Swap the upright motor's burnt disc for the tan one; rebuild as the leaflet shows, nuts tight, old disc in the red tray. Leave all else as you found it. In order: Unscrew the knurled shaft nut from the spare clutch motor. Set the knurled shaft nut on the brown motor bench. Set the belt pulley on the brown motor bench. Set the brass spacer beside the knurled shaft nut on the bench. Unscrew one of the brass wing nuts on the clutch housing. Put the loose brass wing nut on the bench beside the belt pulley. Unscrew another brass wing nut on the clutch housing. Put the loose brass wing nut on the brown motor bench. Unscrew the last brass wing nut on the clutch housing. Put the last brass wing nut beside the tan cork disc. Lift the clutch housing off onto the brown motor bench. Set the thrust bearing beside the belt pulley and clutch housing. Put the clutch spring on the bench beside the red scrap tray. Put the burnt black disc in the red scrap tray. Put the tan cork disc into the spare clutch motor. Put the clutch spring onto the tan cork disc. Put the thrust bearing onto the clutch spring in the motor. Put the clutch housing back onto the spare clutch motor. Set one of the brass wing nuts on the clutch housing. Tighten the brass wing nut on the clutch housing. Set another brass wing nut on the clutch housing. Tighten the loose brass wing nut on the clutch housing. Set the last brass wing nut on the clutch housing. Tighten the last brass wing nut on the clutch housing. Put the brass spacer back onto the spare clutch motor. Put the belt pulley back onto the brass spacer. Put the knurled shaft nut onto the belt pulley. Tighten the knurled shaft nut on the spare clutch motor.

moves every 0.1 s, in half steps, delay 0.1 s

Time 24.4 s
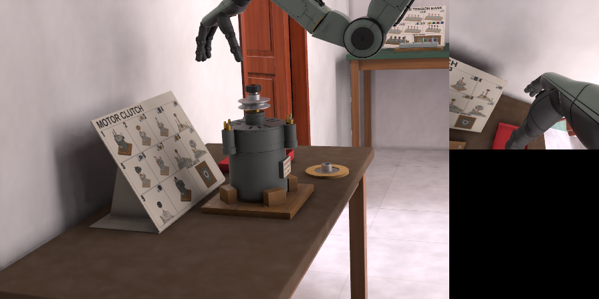C514 R492546706500600500422500563115t519487648i527625649m505626650r484626645e586536667

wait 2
Ri501500500m501500500r500488501
Ri502500500m502500500r500451492
Ri503500500m502500500r502431465
Rm502500500r503443438
Rr504475447
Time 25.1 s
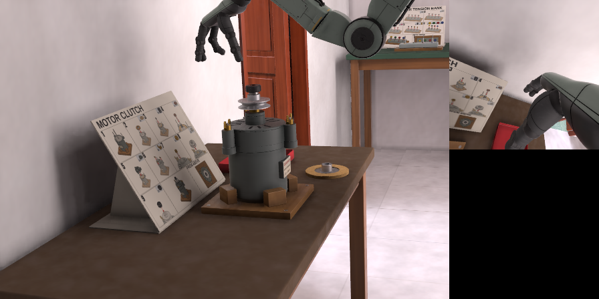C514 R492546706500600500422500563115t519487647i530625649m507626650r486553608e586536667

hold
Rr500500492
Ri500499500
R504496488t500504501i500497501m500496500
R508488471i500496501m500498500r500500499
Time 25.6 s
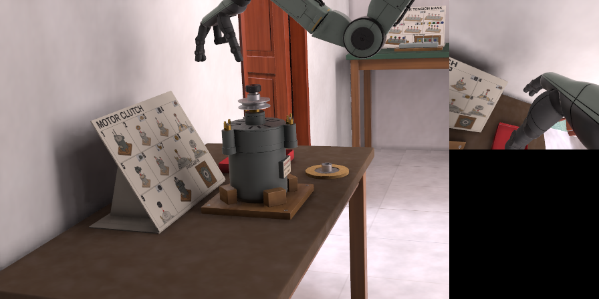C514 R492546706500600500422500563115t519487648i530624649m508626650r487549580e587536667

R516482450t500515504i500490502m500492501r500500497
R521478430t500504500i500496500m500498500r499500500
R525478417500498500500t500505499i500496499m500496499r500500501
R528480409t500504498i500496499m500495499
R528486407498496498500t500508500i500492500m500491500
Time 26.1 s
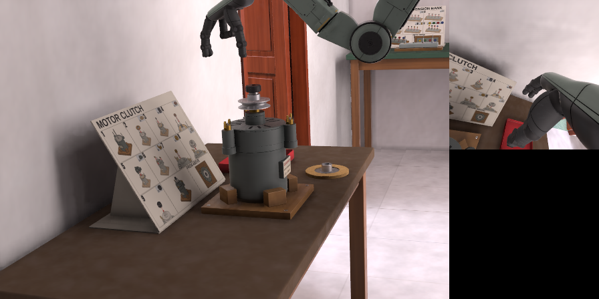C514 R498540686499600501422499562097t520499649i530614650m508617649r487549580e589540658

R528490405498496498500t500505500i500495500m500490500
R528496405500496498500t500506500i500495500m500489500
R528500405500494498500i500496500m500495500
R528500405498494498500t500504500i500495500m500495500
R528500405498494500500t500505500i500495500m500495500
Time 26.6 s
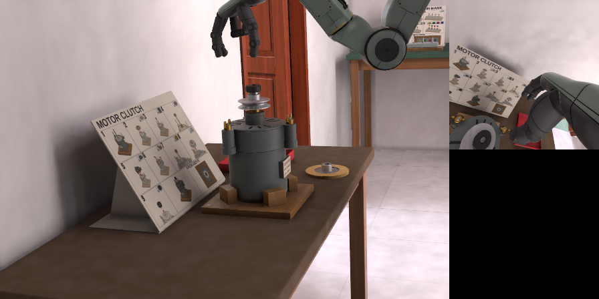C514 R505539662500600501419499559079t520507649i530606650m508605650r487549580e593542649

R528500409i501496500
R527500417498496498500t500504500i501495500m500495500
R520500432498496498500t500504500i500495500m500495500
R513500451t500504500i500495500
R508500473498498500500t500504500i500498500
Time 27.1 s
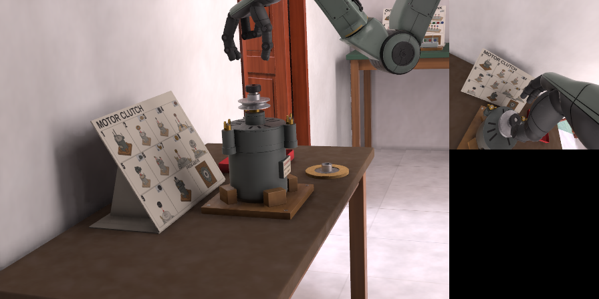C514 R512539640499600500417499556065t520514649i531598650m508597650r487549580e598544640

Rt500512499i499494499m500495499r500500497
Rt500501500i500499500m500499500r499500500
Rr500500501
Rm500502501
hold
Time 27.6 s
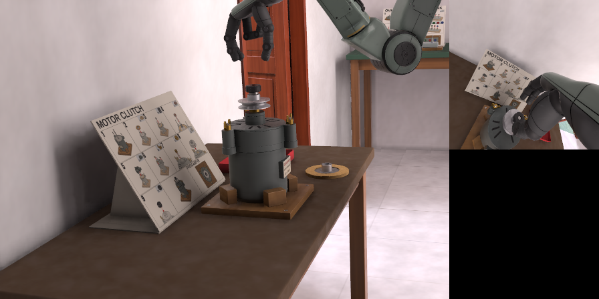C514 R513539638500600500417500555059t520517649i531595650m508595650r487549580e598544638

hold
R500514510500504500500t500501500i500499500m500499500
R500532524500508500500t500502500i500498500m500498500
R501548536500510500500i500499500m500499500
R500556540500512500500t500507499i500497499m500497499r500500499
R501560531500510500500t500501500i500498500m500498500r500499500
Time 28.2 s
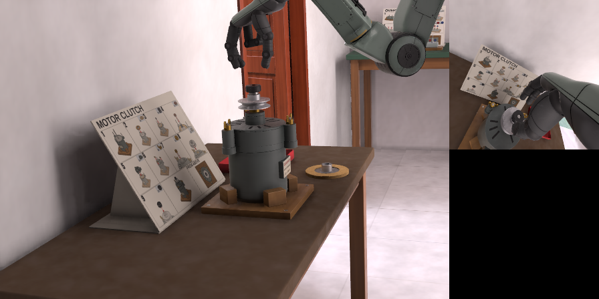C514 R513547643500600500420500560057t520519649i531594650m508594650r487549580e604547642

R502554516t500501500i500499500m500499500r500499500
R501546506502502500500t500508499i500495500m500496499r500500498
R502536500t500500501i500499500m500499500r500501500
R500520498t500503500i500498500m500498500
Rt500497500i500501500m500501500r500500501
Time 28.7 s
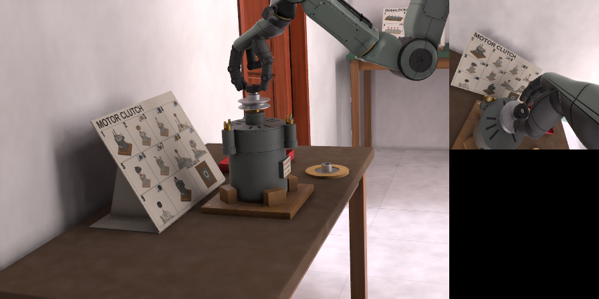C514 R513559647500600500423500563046t520525648i531590650m508590649r487548578e610549643

Rt500498500
Rt500501500i500499500m500499500
Rt500504500i500496500m500496500
Rt500505500
Rt500504500i500496500m500496500
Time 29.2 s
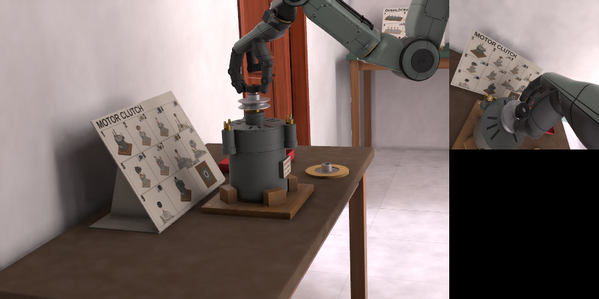C514 R513560647500600500423500563044t520525648i531588650m508588649r487548579e610549643

Rt500503500i500496500m500496500
Rt500503500i500496500
Rt500503500i500496500m500496500
Rt500503500i500496500m500496500
Rt500499500i500496500
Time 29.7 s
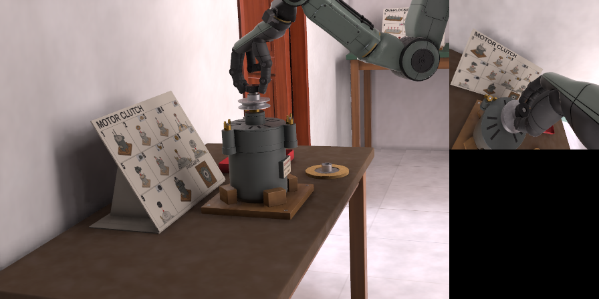C514 R513560647500600500423500563032t520530649i531581650m508581649r487548579e610549643

Ri500499500m500501500
Rt501512498i499495499m500496499r500500499
Rt502525493i498489497m500490496r500500496
Rt502526492i498488496m500489496
Rt502522494i499489497r500500496
Rt502523493i499488496m500489496r500500497
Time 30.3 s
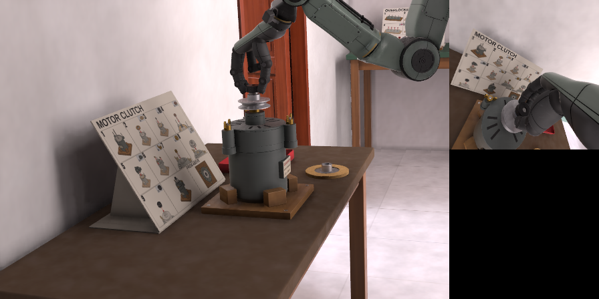C514 R513560646500600500422500563029t520532648i531579650m508580649r487548575e610549643

Rt502524493r500500497
Rt502525492i498487496m499488496r500501497
Rt502526492r500501497
Rr500501497
R500498502500494500500t503527492m500488496r500501497
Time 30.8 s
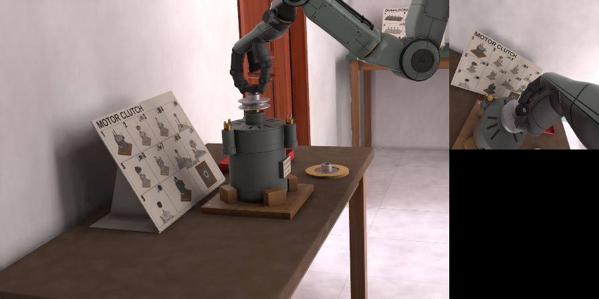C514 R513560647500600500423500563028t520532648i531579649m507580649r487549571e610549643

R500498502500466500500t503528491i498486496
R500500500500436500500t503531490i498485496m500486495r500501498
R500500500498424502500t500533488i498484495r499502499
R498500498498420502500i498483495
R499500496500420502500t494532488
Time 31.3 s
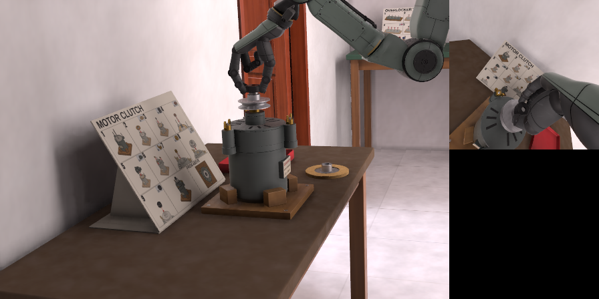C514 R513560647500600500402500521027t526533648i531580650m507578649r486552567e614551647

R498500498500420500500
R498500500500420500500
R498500500498420500500
R498500500498422500500
R498500502498450500500
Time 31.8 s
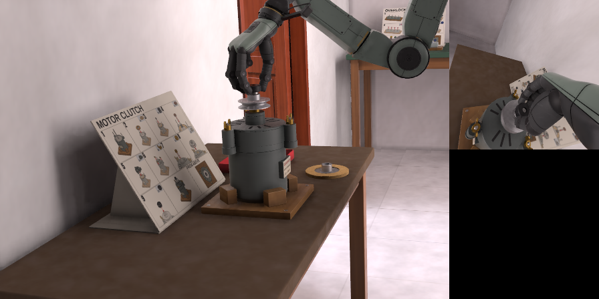C514 R513560647500600500420500440027t519532648i531578650m507579649r486552567e607548655

hold
R498500500500498500500
hold
hold
Rt501519495i498492498m500492497
Rt500502500i500499500m500499500
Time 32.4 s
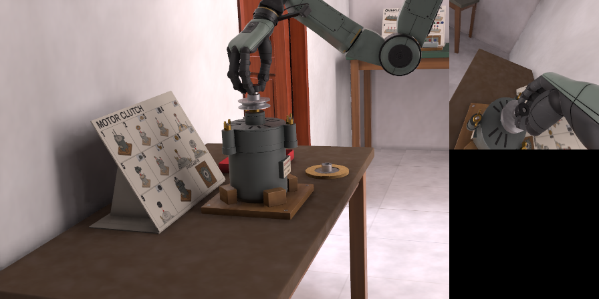C514 R513560647499600500425499434029t520531649i531579650m507580650r486552567e605547656

Rt500499500i500501500m500501500
R498500500
Rt500500499i500501500m500501500
Ri500501500m500501500
Rt499497500i500505500m500504500
Rt499493500i500508500m500508500r500498505
Rt500490500i500510500m500510500r501497508
Rt500494500i499507500r501497508
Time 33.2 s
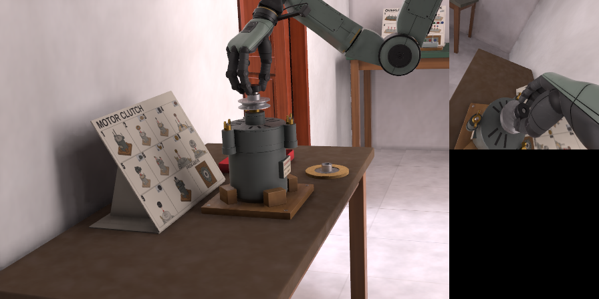C514 R513560647499600500424500435043t519524648i531586650m507587650r486551570e605547656

Rm501503500r500499506
Rr500499504
R488500500500502500500t500501500
R459496502500508498500
R444494498500512498500r500500501
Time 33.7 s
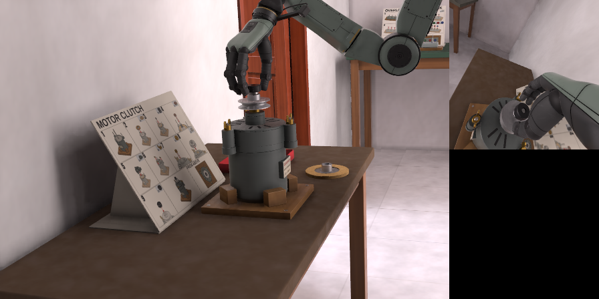C514 R512560647500600500424500435053t519520648i530591650m508592650r487548579e604547656

R451496487500514500500
R465498475500514502500
R481500465500514502500t504508500
R495500463500514502500t507509500
R512500463500514500500t511508501
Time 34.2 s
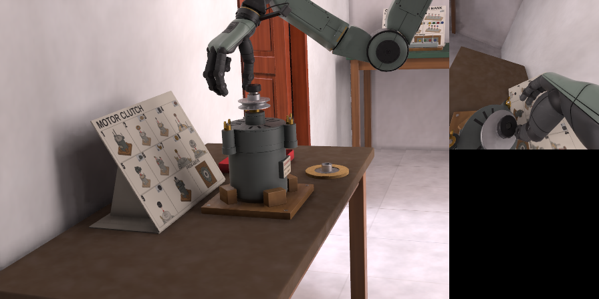C514 R501559644500600500417500445056t511517648i530591650m508592650r487548580e597544655

R527502472500514500500t515504501
R539504486500516500500t514496502
R540506504500516500500t510490502
R533504523500514502500t504488501
R519502535500514502500t498490501
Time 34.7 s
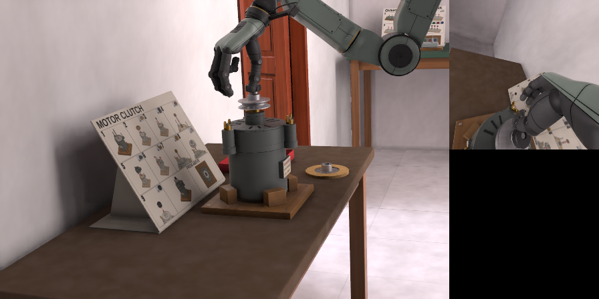C514 R506559638500600500410501456045t527528649i530591650m508592650r487548580e604547651

R504502539500514500500t496491500
R492502539500514498500t494493500
R477502535500514498500t488497500
R466502525500512500500t487504500
R460502510500512502500t490510500
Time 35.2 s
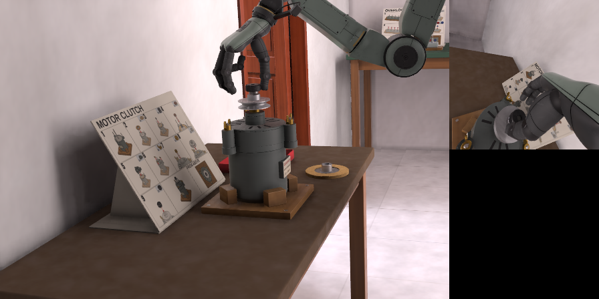C514 R506559648501600500405501470067t527506649i530591650m508592650r487548580e604547653

R463502490500512502500t491517500
R472502473502514502500t498519500
R487500464502514500500t504519500
R506500460500514500500t510513500
R521502469500514502500t512506500
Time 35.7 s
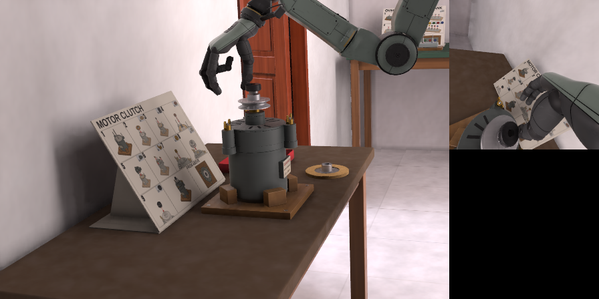C514 R499559646501600500402501480048t507524647i530591650m508592650r487548580e601546651

R535504483500514502500t511497501
R540504502500516500500t509490502
R538506518500516498500t506485503
R527506532500514500500t500481503
R516504543500512500500t494481502
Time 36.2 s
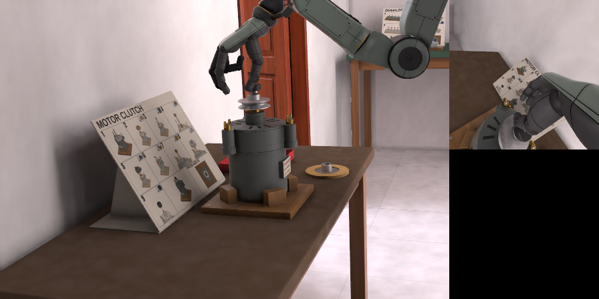C514 R506559642500600500400500494038t529534647i530591650m508592650r487548580e608549649

R501504547500514498500t492484501
R483506544500514500500t486492500
R469504532500512500500t486502500
R464502513502512500500t488510500
R465500493502512500500t494516500
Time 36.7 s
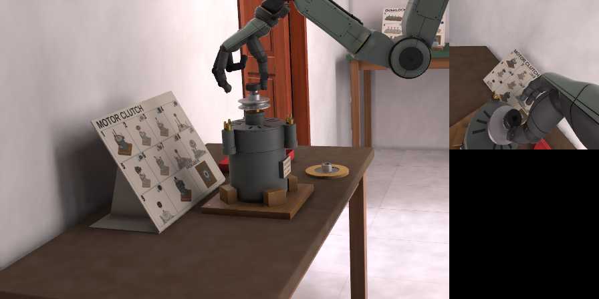C514 R505559652501600499400501507069t520503648i530591650m508592650r487548580e607548651

R473500478500514502500t501518500
R484500469500514502500t508518501
R500502460500514500500t512513501
R516502460500516500500t513505501
R532504473502516500500t513495502
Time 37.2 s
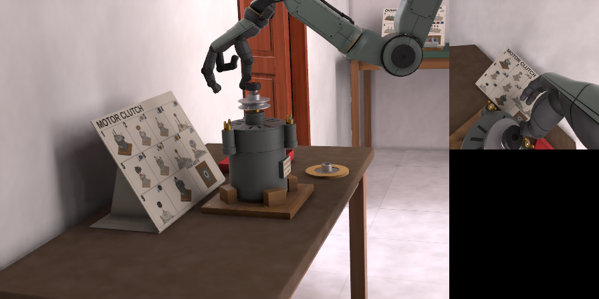C514 R499559647500600499402500520037t510535646i530591650m508592650r487548580e603547647

R542506492502514500500t512486503
R544508515500514500500t507481503
R536506532500516500500t500480502
R520504541500514500500t495487501
R502504543500514498500t494495500
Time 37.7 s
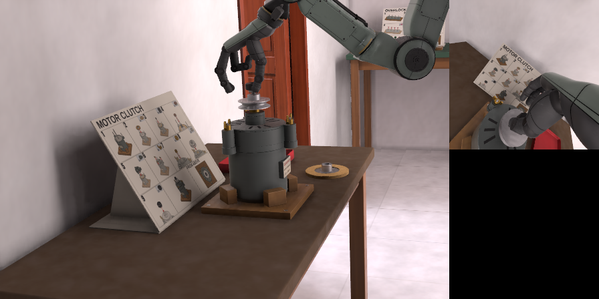C514 R508559647500600500405500532054t530519649i530591650m508592650r487548580e609549647

R486504538500514498500t493502500
R473502528500512500500t493508500
R466502513502514502500t496515500
R464502497502514502500t502518500
R471502479500514500500t508516500
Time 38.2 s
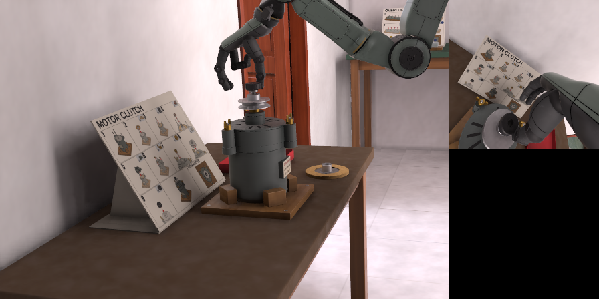C514 R505559656500600500410500544063t511510648i530591650m508592650r487548580e606548648

R481502467500516500500t513511501
R498504459502516500500t513502501
R511504467502512500500t510494502
Rt505491502
Rt500490501
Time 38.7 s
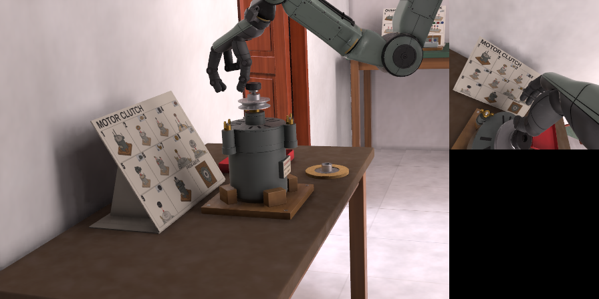C514 R501559649500600500416500554042t524531648i530591650m508592650r487548580e602546645

Rt497492500
Rt495492500
R504502499500500500500t493494500
R517502496500506500500t492495500
R531502497500510500500t492497500
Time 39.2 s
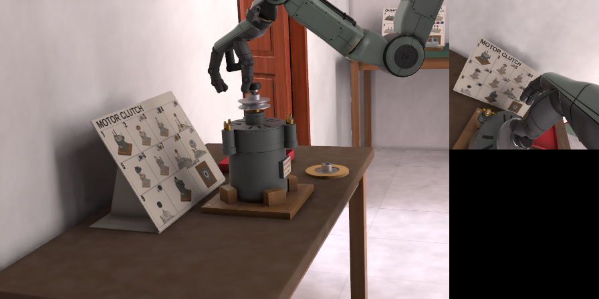C514 R501559648500600500416500555053t526520649i530591650m508592650r487548580e602546644

R540502502500512500500t491498500
R545500511500512500500t490501500
R538496504t492505499
R528496490t496506499
R516496488500500498500t502504500
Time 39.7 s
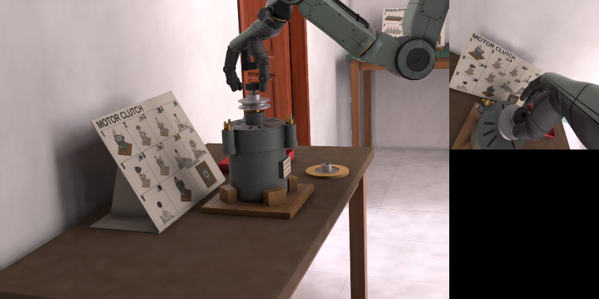C514 R511559648499600500422500563056t515517649i530591650m508592650r487548580e609549644

Rt504502500
R500500498t504501500
R500502500500500500500t503501500i500499500m500499500
Rt501504500i500495500m500495500
Rt501505500
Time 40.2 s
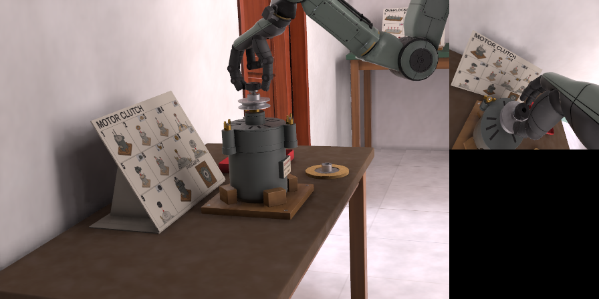C514 R513558647500600500422500563052t519521648i530591650m508592650r487548580e610549643

Ri500495500m500495500
Rt500504500i500495500m500495500
Rt500503500i500495500m500495500
Rt500503500i500495500m500495500
Rt500504500i500495500m500495500
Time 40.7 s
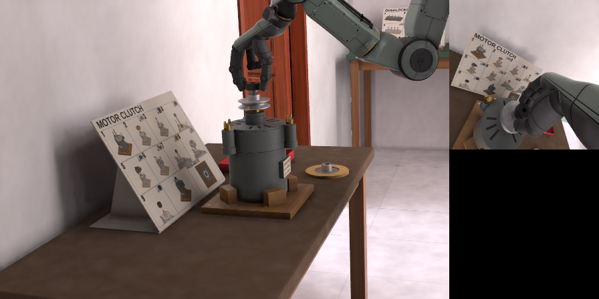C514 R513559647500600500422500563036t520527649i530582650m508582650r487548580e610549643

Rt500504500i500495500m500495500
Ri500498499m500498499
Rt501515497i499493498m499493497r500501498
Rt502527492i498488496m499488495r500500496
Rt503531490i498485496m499486495
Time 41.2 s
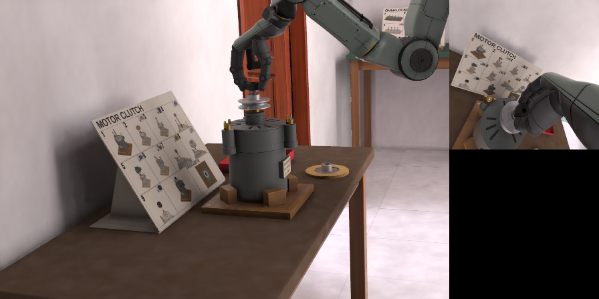C514 R513559647500600500422500563031t520530649i531579650m508580649r487549578e610549643

R500496500t503531490i498483495m499484494r500500497
Rr500500497
R500496500t502528491i498485495m500485494r500500497
Rt501521494i499489497m500489496r500501497
Rr500501497
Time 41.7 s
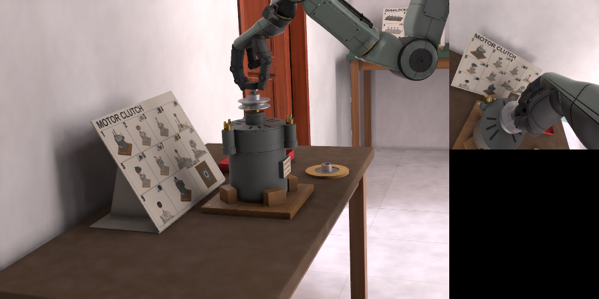C514 R513558647500600500422500563029t520531649i531579650m508579649r487548573e609549643

Rr500501497
Ri498489497r500501497
hold
R500498500r500501498
R500494500
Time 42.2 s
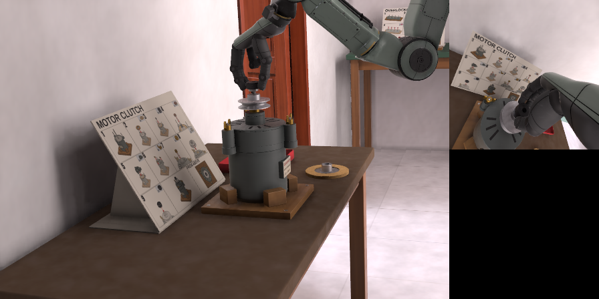C514 R513558647500600500422500563029t520531648i531579650m507579649r486550568e609549643

R500490500
R500476502
R501460504
R508462517
R517478533
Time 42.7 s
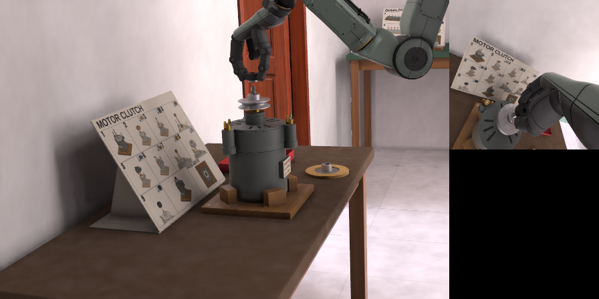C514 R514551648500600500422500563029t520531648i531579650m507579649r486551568e606548643

R526506553r500501500
R534536570
R537552578t501523493i498488496m500489496
R538554581t501526492i498486496m500487495
R540554581t502529491i498485496m500486495
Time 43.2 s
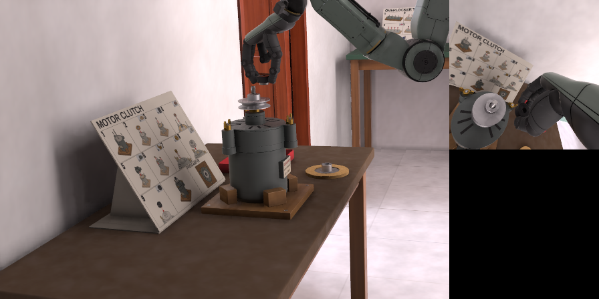C514 R521558665500600499422501563029t520530648i531578650m508579649r486552568e615551648

R540556581t503531490i498484495m500485494
R540558583
R538556583
R538556581
R538556581
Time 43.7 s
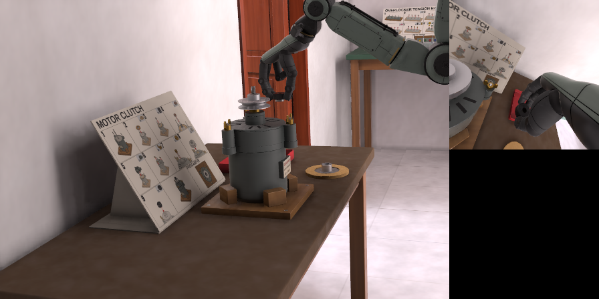C514 R533574688500600499422501563029t519531648i531578650m509579650r486552568e632554651

R540556583
R540556583
R538556583
R538556583
R540556583
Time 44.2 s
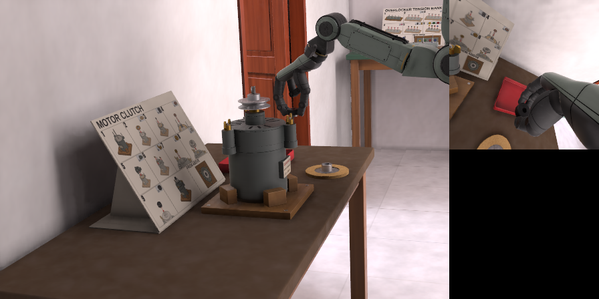C514 R544590710500600499422501563029t519531648i531578650m509579650r486552568e639554650

R540556583
R538556583
R538556583
R538556583
R538554583
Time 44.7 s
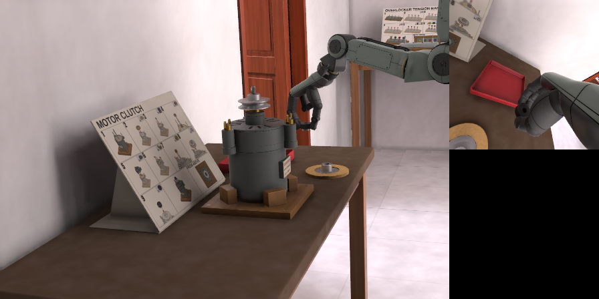C514 R555606733500600499422501563029t519531648i531578650m509579650r486552568e638554653

R536556580
R533558576
R526560556
R515562533
R506556513
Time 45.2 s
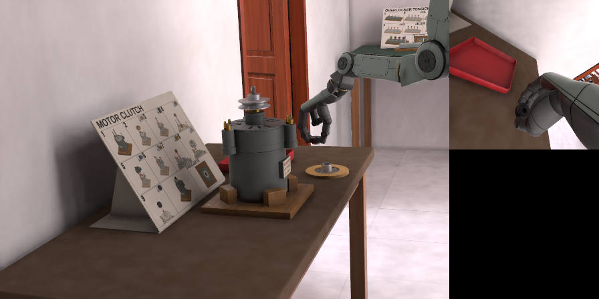C514 R564622752500600499422501563029t519531648i531578650m509579650r486552568e633553663

R500544502t503525493i498488497m499488496
R498524500t501510498i499495499m500495499
Rt500499500i500501500m501500500
Rm500500499
Rm500501500
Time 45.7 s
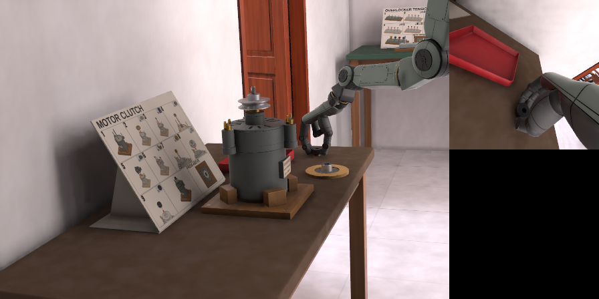C514 R564630753500600500422500563032t519528649i531579650m509580650r486552568e632552665

R500500500t500500499i500501500m500501500
Rt500498500i500502500m500503500
Rt500495500i500508500m500507500r500499503
Rr500497507
Rt500498500r500497508
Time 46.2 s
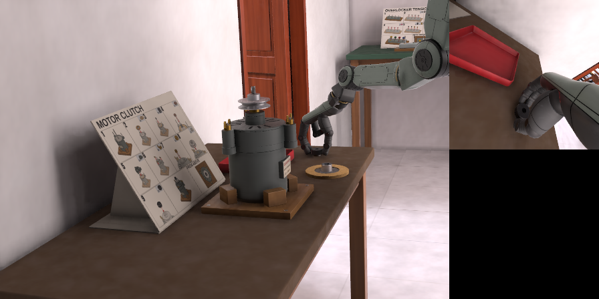C514 R564630753500600500422500563044t519524649i531587650m509587650r487550571e632552665

Rr500499507
Rr500500505
Rm499500500r500500503
hold
hold
R500478500r500500501
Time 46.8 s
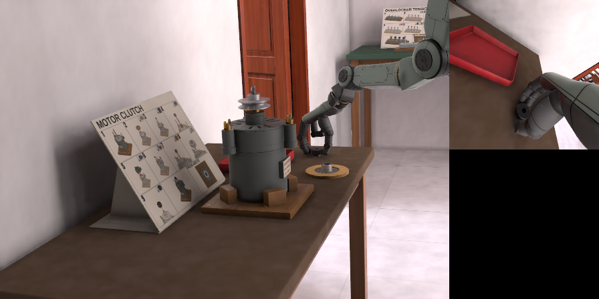C514 R564630753500600500422500563045t519524648i531588650m508588650r487549579e632552665

R498456498
R494436487500498500500
R486424472500496500500
R476428448500492500500
R466440428498488500500
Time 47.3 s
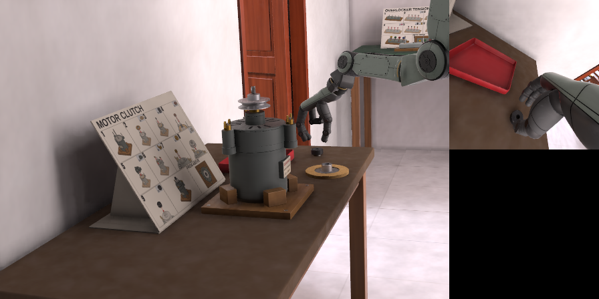C514 R562615749500600501421499561045t519524648i531588650m508588650r487549580e634553659

R462446419498486500500
R462446419498486500500
R462448419498486500500
R460448419498486500500
R460448417498486500500
